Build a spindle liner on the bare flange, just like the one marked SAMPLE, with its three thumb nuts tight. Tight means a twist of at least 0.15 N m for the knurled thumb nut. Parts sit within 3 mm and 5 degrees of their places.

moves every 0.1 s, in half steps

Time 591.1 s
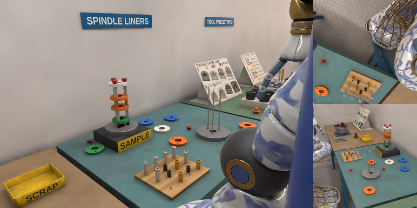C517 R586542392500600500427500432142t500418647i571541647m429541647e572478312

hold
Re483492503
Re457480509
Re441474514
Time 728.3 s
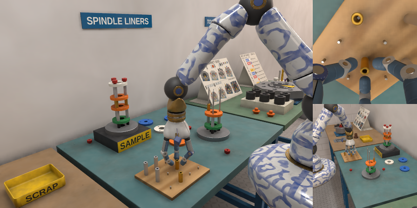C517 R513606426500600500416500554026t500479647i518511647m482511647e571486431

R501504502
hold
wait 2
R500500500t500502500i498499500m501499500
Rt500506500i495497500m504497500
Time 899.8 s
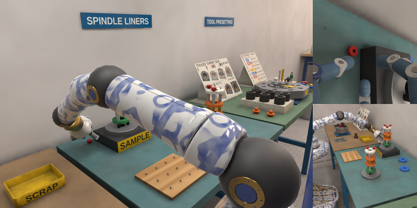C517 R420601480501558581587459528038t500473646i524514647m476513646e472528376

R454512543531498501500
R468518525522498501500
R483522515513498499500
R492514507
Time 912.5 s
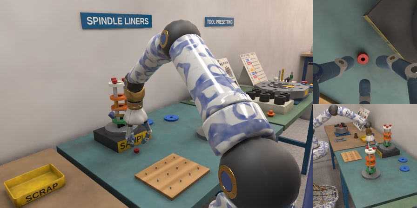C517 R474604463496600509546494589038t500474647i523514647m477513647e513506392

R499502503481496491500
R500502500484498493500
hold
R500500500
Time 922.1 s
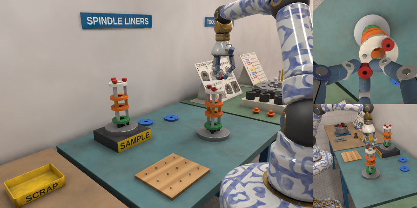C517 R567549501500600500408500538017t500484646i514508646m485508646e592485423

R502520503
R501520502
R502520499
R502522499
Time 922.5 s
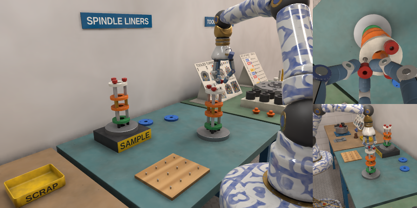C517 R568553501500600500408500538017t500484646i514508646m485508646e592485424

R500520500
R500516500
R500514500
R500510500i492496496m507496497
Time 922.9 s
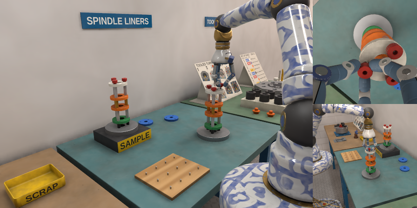C517 R568557501500600500408500538017t500484646i514508646m485508646e592486424

R500508500
R500506500
R500504500
hold
hold
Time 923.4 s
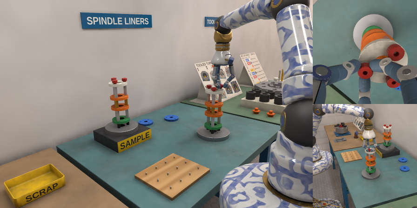C517 R568558501500600500408500538017t500484646i514508646m485508646e592486425

R500500500500544500500t500508496i489493494m511494495
R499500498500590500500t500509496i488492494m512494494
R499500498500610500500m511493494
R499500498500612500500
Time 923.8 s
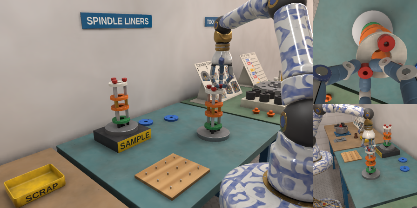C517 R567558501500600500438500578016t500485646i514507646m486509646e590485424

R499500498500612500500
R500500500502612499500i487494493m510492494e486496496
R498500501502612499500
R500500500500612500500
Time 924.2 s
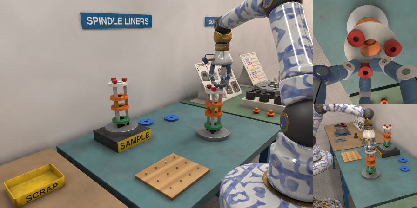C517 R567558501501600500514500599016t500485646i514508646m486509646e586484423

R500500500500612500500
R500500500500612500500
R500500500502612499500
R500500500502612499500
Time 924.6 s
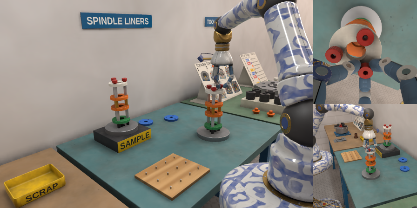C517 R567558502500600500582500558016t500485646i514508646m486508646e582484422

R500500500500612500500
R500500500500612500500e488500500
R500500500500610500500
R500500500502612499500
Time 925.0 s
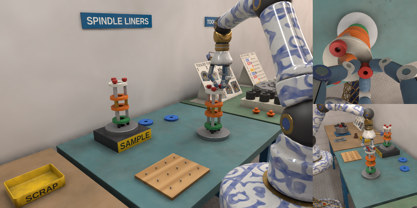C517 R567558502500600500598500481016t500485646i514508646m486508646e579484422

R500500500502612499500
R500498500500612500500
R500498500500612500500
R500500500500604500500
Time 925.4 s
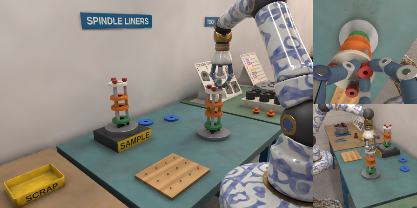C517 R567558502500600500554500416016t500485646i514508646m486508646e575484422

R499500498500566500500
R499500498499526498500
hold
hold
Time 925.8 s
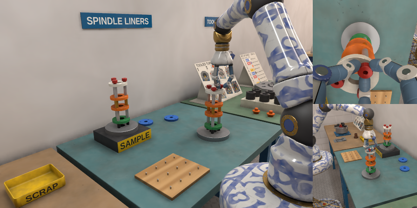C517 R567558502501600500526500404016t500485646i514508646m486508646e573484421

R499498498500494500500t500507496i490496495m508495496
R499498498500482500500t500502499i496499499m503498499
R499500498500448500500t500499500i501500500m499500500e517500502
R499500498498412501500t500499500i501500500m499501500
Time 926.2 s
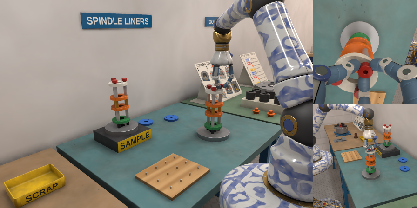C517 R567558502501600500543500410018t500484646i515509647m485507646e574484421

R500500500498392501500t500498500i502500500m498502500
R498500501500388500500t500498500m498502500
R500498500501388502500t500497500i503501499m497502500
R502498499500388500500m499501500
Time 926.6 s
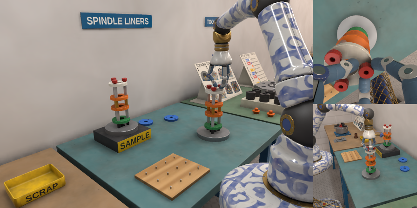C517 R567558502501600500594500467023t500481647i517509647m483509646e578484422

R502500499498388501500
R499500498498388501500t500499500m500501500
R500500500500388500500t500499500m499501500
R502500499500388500500
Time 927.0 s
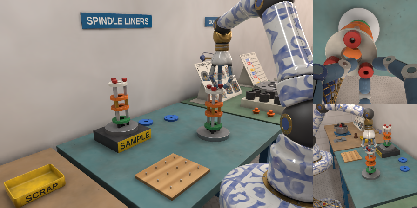C517 R567558501501600500589499546026t500479647i519510646m482510646e581484422

R502500499498388501500t500499500e524502505
R500500500498388501500
R503498501500388500500
R500500500500388500500
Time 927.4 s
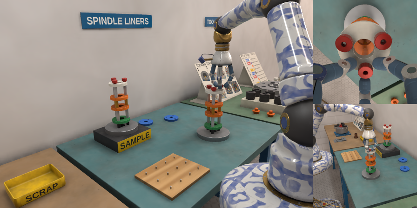C517 R567558501501600500528499596028t500478647i519511646m481511646e585484423

R500500500498386501500
R502500499498386501500
R502500499500388500500e525506506
R500500500500388500500
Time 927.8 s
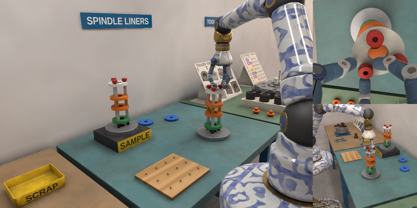C517 R567558501500600500449500586028t500478647i519511646m481511646e589485423

R501500502500388500500
R501500502500388500500
R500500500500388500500
R500500500498388501500
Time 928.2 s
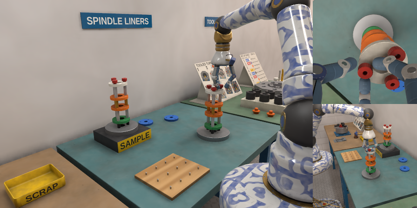C517 R567558501500600501402500522028t500478647i519511646m481511646e593486424

R501500502497390499500
R501500502500388500500e525510511
R500500500500388500500
R500500500500388500500
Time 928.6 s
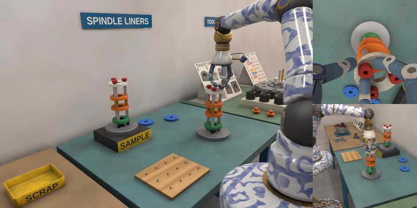C517 R568558502500600500417500444028t500478647i519511646m481511646e598488426

R498500501500388500500
R498500501500388500500
R500500500500388500500e527516510
R499500498498396501500
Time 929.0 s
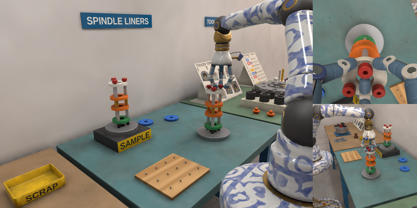C517 R567558502501600500484501401028t500478647i519511646m481511646e602491428

R500500500498434501500
R500500500500474500500
hold
hold
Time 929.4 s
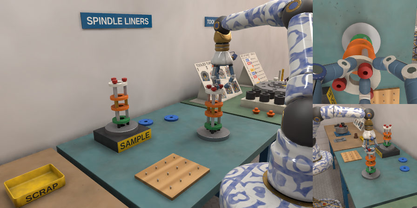C517 R567558502501600500514500401028t500478647i519511646m481511646e604492429

R500496500t500503500i498499500m502499500
Rt500505500i496498500m504498500
Rt500505500
R500498500500508500500t500505500i496498500m504498500
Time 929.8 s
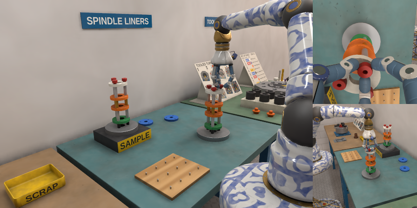C517 R567558502501600500513500401021t500482647i516509646m484509646e604492429

R500498500500546500500t500505500i496498500m504498500
R499500498500586500500t500500499i496498500m499500500
R499500498500608500500t500503498i496499498m503497498
R499500498502612499500t500506497i491497496m508494496
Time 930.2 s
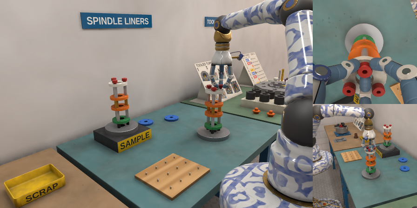C517 R567558502500600500463500407019t500483647i515508647m485509647e601490428

R500498500502614499500t500511495i487495492m512492493
R500498500500614500500e483492494
R500498500500612500500i489494494
R500498500500612500500
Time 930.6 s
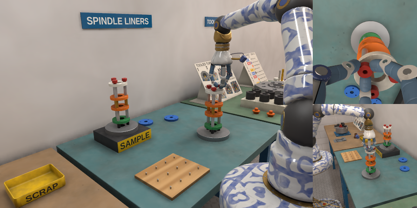C517 R567558502500600500407500464016t500484646i514508646m486509646e596488426

R500498500500614500500t500509496
R500498500500614500500
R500498500502612499500
R500498500502612499500
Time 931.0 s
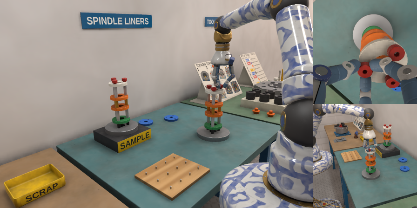C517 R567558502500600500410500544016t500484646i514508646m487509646e592486425

R500496500500614500500
R500498500500614500500e487498498
R500498500500612500500m509492495
R500496500500612500500
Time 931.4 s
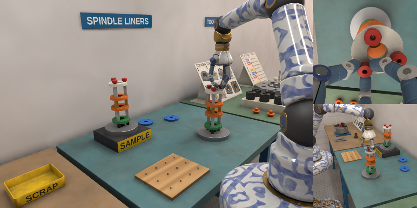C517 R567558502500600500471500596016t500484646i514508646m486509646e588485424

R498496501502612499500
R500498500502614499500
R499498498502614499500
R500498500500612500500
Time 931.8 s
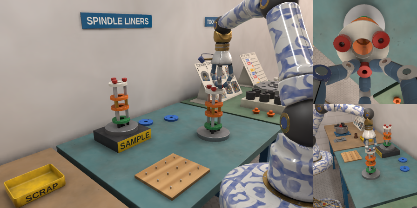C517 R567558502501600500550500587016t500484646i514508646m486508646e584484423

R500498500500612500500
R500498500502614499500
R498496501502614499500e488498495
R498496501502612499500
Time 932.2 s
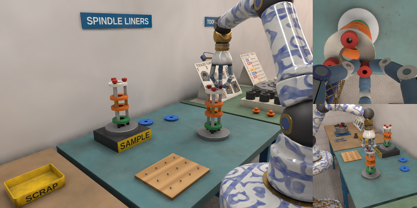C517 R567558502501600500597499523016t500484646i514508646m485508646e580484422

R500498500500612500500m511492494
R500498500502612499500
R500496500502614499500
R500496500502614499500
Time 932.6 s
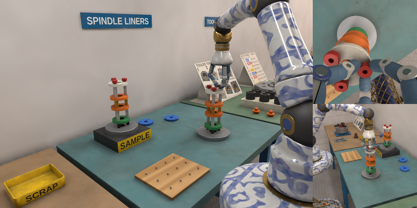C517 R567558502500600500583500444016t500484646i514508646m486509646e577484422

R498498501500612500500
R500496500500606500500
R500496500500568500500e496500498
hold
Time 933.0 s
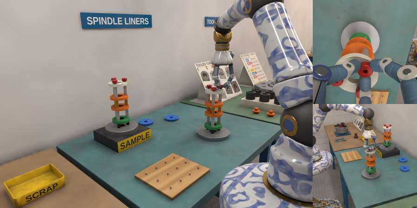C517 R567558502500600500528500404016t500485646i514508646m486509646e574484421

R500496500500504500500
Rt500506498i492495496m507493496
hold
Rt500504498i494496497m505495497
R500498500500494500500t500502499i498499499m502498499
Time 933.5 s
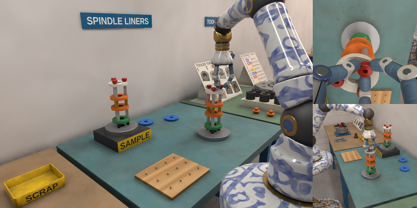C517 R567558502500600500527500404017t500484647i515508647m486509646e574484422

R500498500500484500500t500500499i500501500m500501500
R500498500500448500500t500499500i501501500m499501500
R500498500500412500500t500498500i501500500m499501500
R500500500500392500500t500497500i502500500m498501500
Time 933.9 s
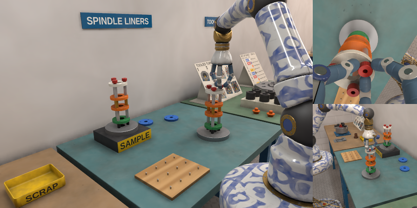C517 R567558502500600500566500425021t500482647i516510647m484510647e575484422

R500500500500388500500t500496500i503501500m497502500
R500500500500388500500m498501500
R500500500500388500500m498501500
R499500498498388501500e523500503
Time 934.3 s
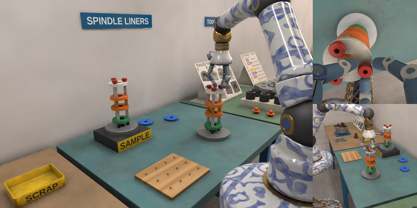C517 R567558502501600501600499497027t500479647i519511647m482511647e578484422

R502498499498388501500m499500500
R503498501500388500500
R500500500500388500500
R499500498498388501500t500499500
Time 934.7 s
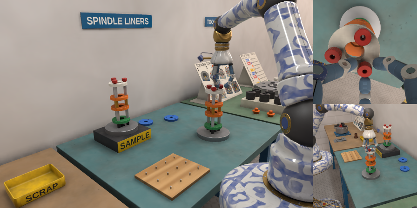C517 R567558502501600500571499571027t500479647i519511647m481511647e582484422

R500500500498388501500
R500500500500388500500
R500500500500388500500e522504506
R500500500498388501500
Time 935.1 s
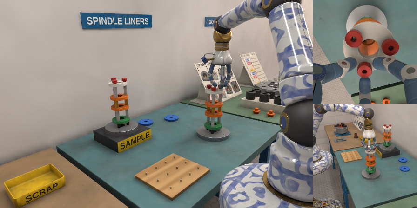C517 R567558502501600500497500600028t500478647i519511647m481511647e586484423

R501500502498388501500
R500500500500388500500
R500500500500388500500
R502500499500388500500
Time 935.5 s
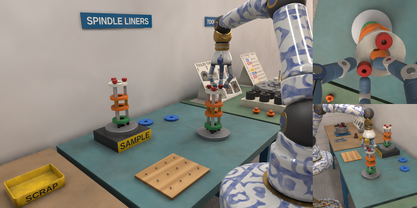C517 R567558502500600500426500567028t500478647i519511647m481511647e590485424

R500500500500388500500e523508507
R500500500500388500500
R500500500498388501500
R500500500497388499500
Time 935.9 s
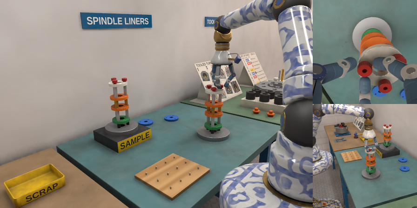C517 R567558502500600500400500492028t500478647i519511647m481511647e594487425

R500500500500388500500
R500498500500388500500
R502498499500388500500e526512508
R500500500500388500500
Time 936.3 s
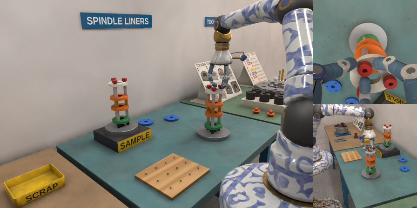C517 R567557502501600500438501422028t500478647i519511647m481511647e598489427

R500500500500388500500
R499500498498388501500
R500500500498396501500
R501500502500434500500
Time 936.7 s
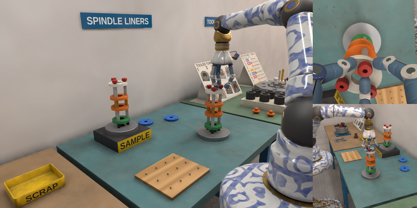C517 R567558502500600500508500400028t500478647i519511647m481511647e603492429

R500500500500474500500
hold
hold
Rt500503500i497498500m503498500
